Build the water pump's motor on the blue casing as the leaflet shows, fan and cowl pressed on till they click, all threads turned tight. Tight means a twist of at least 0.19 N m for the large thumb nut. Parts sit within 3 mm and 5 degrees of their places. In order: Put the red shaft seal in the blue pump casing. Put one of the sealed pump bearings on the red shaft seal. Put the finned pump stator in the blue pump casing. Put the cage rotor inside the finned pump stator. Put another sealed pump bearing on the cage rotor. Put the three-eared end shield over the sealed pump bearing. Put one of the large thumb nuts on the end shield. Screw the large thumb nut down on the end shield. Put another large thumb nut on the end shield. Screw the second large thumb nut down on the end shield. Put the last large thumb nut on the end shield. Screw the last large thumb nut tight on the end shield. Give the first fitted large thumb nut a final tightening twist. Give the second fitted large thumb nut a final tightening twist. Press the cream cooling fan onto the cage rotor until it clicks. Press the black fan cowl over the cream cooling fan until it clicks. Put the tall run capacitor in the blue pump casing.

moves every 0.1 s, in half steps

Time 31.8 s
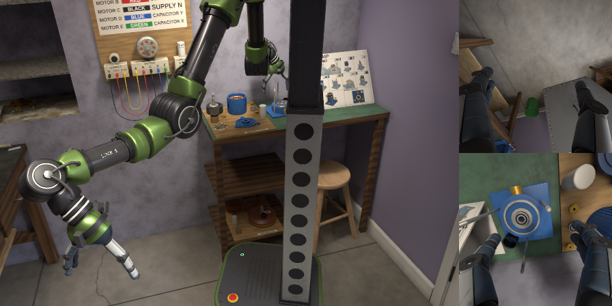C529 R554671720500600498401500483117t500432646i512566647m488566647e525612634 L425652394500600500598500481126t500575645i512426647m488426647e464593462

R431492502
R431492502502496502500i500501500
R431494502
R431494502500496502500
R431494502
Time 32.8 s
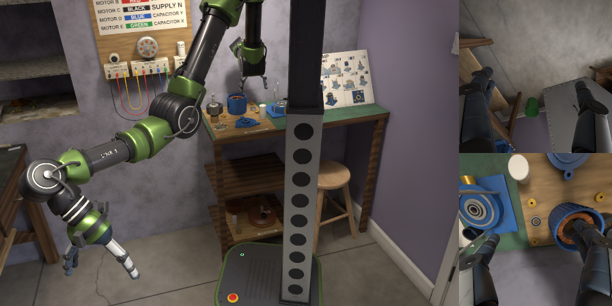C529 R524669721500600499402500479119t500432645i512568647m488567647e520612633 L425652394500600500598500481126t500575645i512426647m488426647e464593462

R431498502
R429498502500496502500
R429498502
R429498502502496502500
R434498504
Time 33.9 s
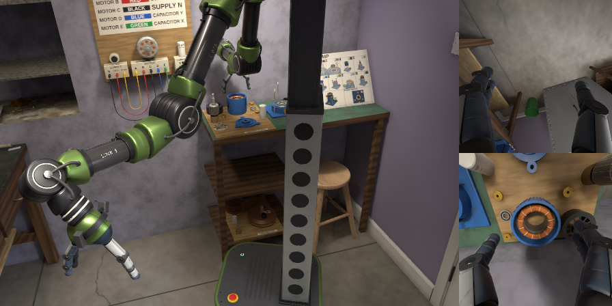C529 R503669722500600500403500476119t500432645i512568647m488567647e515611636 L425652394500600500598500481126t500575645i512426647m488426647e464593462

hold
R500520502500498500500
R500540502
R500558502
R500562500
R500556500
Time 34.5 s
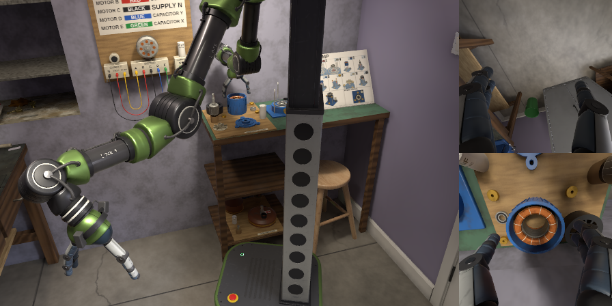C529 R503676722500600500403500475119t500432645i512568647m488567647e515611637 L425652394500600500598500481126t500575645i512426647m488426647e464593462

R502548500
R502530500500500500500
R502516500
hold
hold
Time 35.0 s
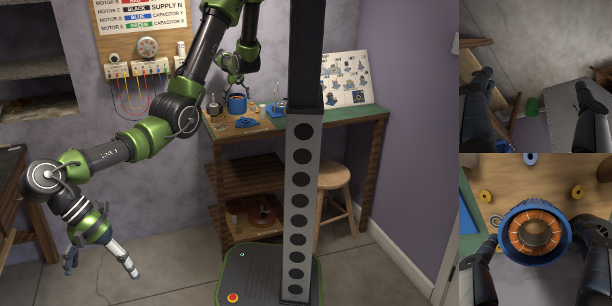C529 R503683722500600500403500475119t500432645i512568647m488567647e515610638 L425652394500600500598500481126t500575645i512426647m488426647e464593462

hold
Rt500504500i500496500m500497500
Rt500512500i500488500m500489500
Rt500512500
Rt500511500i500489500m500490500
Rt500498500i500495500m500490499
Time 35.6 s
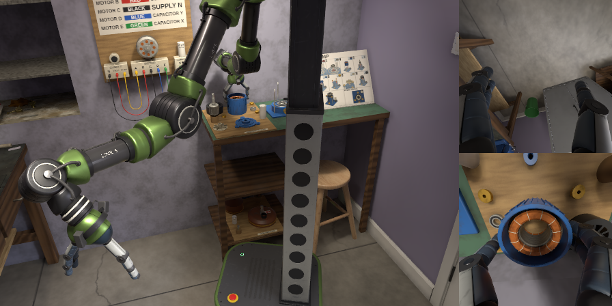C529 R503683722500600500403500475100t500440645i512558647m488558647e515610638 L425652394500600500598500481126t500575645i512426647m488426647e464593462

Rt500507501m500497500
Rt500522501i500485501m500487501
Rt500537498i500476500m500478501
Rt500539497i500472500m500474500
Rt500539496i500470499m500471499
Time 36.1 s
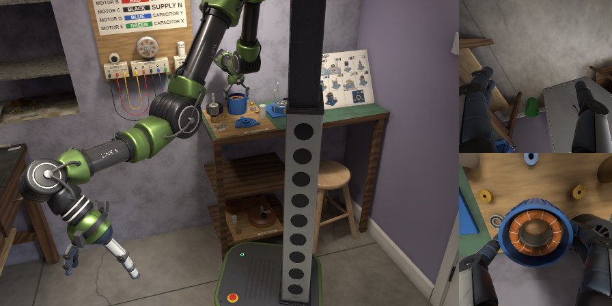C529 R503683722500600500403500475097t500443645i512557646m488557646e515610638 L425652394500600500598500481126t500575645i512426647m488426647e464593462

Ri500469499
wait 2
R504472499
R510442500
R529406501500502500500
R549378503
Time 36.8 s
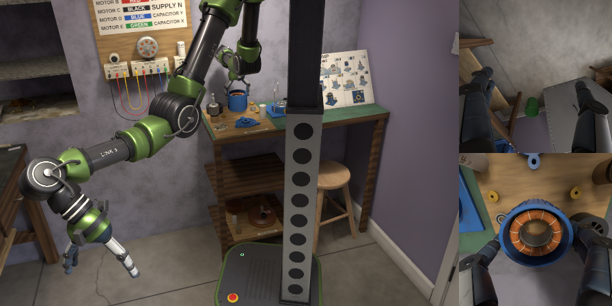C529 R505675722500600499403500475097t500443645i512557646m488557647e515611636 L424651394500600500598500481126t500575645i512426647m488426647e464593462

R575362499502504500500
R595368495
R608382493500506500500
R615400494
R621414495500506500500
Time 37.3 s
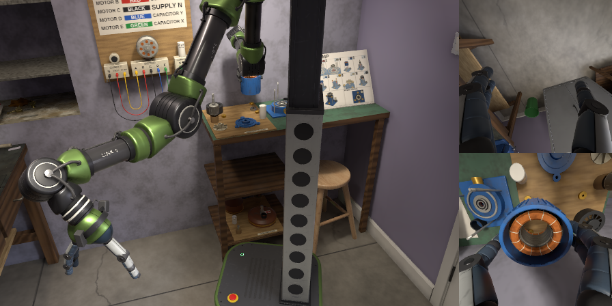C529 R525653721499600499402499478097t500443645i512557646m488557647e520612634 L425652394500600500598500481126t500575645i512426647m488426647e464593462

R625424496
R631432495502506498500
R633438495500506498500
R635450494500506498500
R629462493500506498500
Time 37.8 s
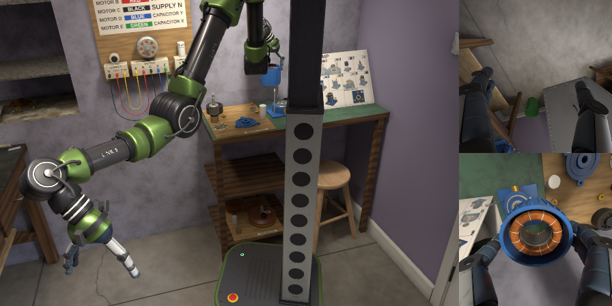C529 R551643721499600499402499482097t500443645i512557646m488557647e525611635 L425652394500600500598500481126t500575645i512426647m488426647e464593462

R606482493
R578498494
R546502496
hold
hold
